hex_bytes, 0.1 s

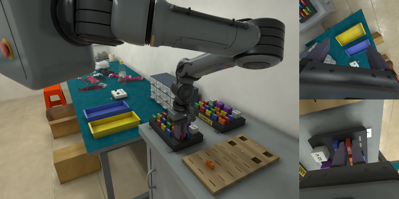R 115 490 661, 0 100 0, -90 0 -45, 18. L -253 134 902, 0 100 0, -97 0 24, 94. Base. Camera 550, -1 44 90, 100 3 0

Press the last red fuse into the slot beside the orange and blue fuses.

800800800800800800BE5800800800800800800000800800800
